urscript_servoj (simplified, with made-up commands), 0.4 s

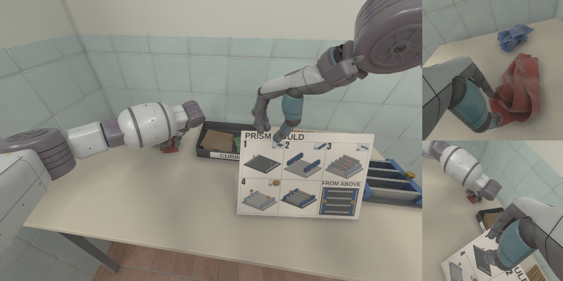R joints 134 60 -90 133 86 -65 39, 554 -106 341, -1 0 -100, 78 62 0, 25, tips 21 35 153, 29 81 155, 6 81 155. L joints 97 35 -83 87 48 -115 159, 800 269 41, 24 8 -97, 30 -95 0, 21, tips 21 -29 153, 22 -87 155, 9 -54 93. Torso joints 460. Base. Head 6 40. Camera 211 8 588, 76 7 -64, 10 -100 0
right: servoj([2.3457, 1.0430, -1.5773, 2.3169, 1.5023, -1.1421, 0.6820])
right: rq_move(201)
right: set_thumb([0.021, 0.035, 0.153])
right: set_index([0.029, 0.081, 0.155])
right: set_middle([0.006, 0.081, 0.155])
left: servoj([1.6890, 0.6099, -1.4532, 1.5111, 0.8448, -2.0053, 2.7706])
left: rq_move(209)
left: set_thumb([0.021, -0.029, 0.153])
left: set_index([0.022, -0.087, 0.155])
left: set_middle([0.009, -0.054, 0.093])
set_torso([0.460])
set_base([0.000, 0.000, 0.0000])
set_head([0.0978, 0.6994])

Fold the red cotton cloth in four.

right: servoj([2.3457, 1.0432, -1.5771, 2.3161, 1.5028, -1.1419, 0.6811])
right: set_thumb([0.022, 0.035, 0.153])
left: servoj([1.6851, 0.6022, -1.4559, 1.4995, 0.8394, -2.0085, 2.7754])
left: set_index([0.022, -0.087, 0.154])
